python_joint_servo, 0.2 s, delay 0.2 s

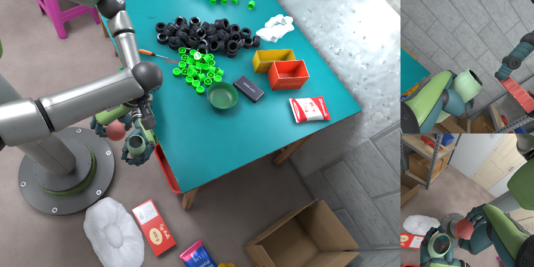R joints 88 -14 -101 51 108 -115 -159, 476 83 226, 0 0 -100, -69 -72 0, 45, tips 15 18 124, 21 79 125, 4 77 126, -12 71 122, -28 73 109. L joints 30 41 -65 84 8 25 123, 526 51 126, -7 -100 -7, -100 7 -3, 2, tips 17 -33 121, 19 -57 122, 5 -44 121, -12 -50 120, -28 -65 109. Camera 782 -126 953, -12 41 -91, 86 49 10
right.servo_j([1.534, -0.251, -1.765, 0.895, 1.879, -2.012, -2.772])
right.gripper.move(0.045)
right.move_thumb(0.015, 0.018, 0.124)
right.move_index(0.021, 0.079, 0.125)
right.move_middle(0.004, 0.077, 0.126)
right.move_ring(-0.012, 0.071, 0.122)
right.move_little(-0.028, 0.073, 0.109)
left.servo_j([0.530, 0.712, -1.134, 1.459, 0.134, 0.433, 2.155])
left.gripper.move(0.002)
left.move_thumb(0.017, -0.033, 0.121)
left.move_index(0.019, -0.057, 0.122)
left.move_middle(0.005, -0.044, 0.121)
left.move_ring(-0.012, -0.050, 0.120)
left.move_little(-0.028, -0.065, 0.109)

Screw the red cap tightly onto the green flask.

right.servo_j([1.534, -0.250, -1.764, 0.897, 1.879, -2.012, -2.771])
right.gripper.move(0.030)
right.move_thumb(0.018, 0.056, 0.111)
right.move_index(0.020, 0.053, 0.119)
right.move_middle(0.005, 0.062, 0.122)
right.move_ring(-0.012, 0.070, 0.122)
right.move_little(-0.028, 0.072, 0.109)
left.servo_j([0.550, 0.693, -1.159, 1.440, 0.125, 0.456, 2.166])
left.gripper.move(0.000)
left.move_thumb(0.020, -0.065, 0.108)
left.move_index(0.020, -0.043, 0.117)
left.move_middle(0.005, -0.042, 0.120)
left.move_ring(-0.012, -0.049, 0.119)
left.move_little(-0.027, -0.064, 0.109)
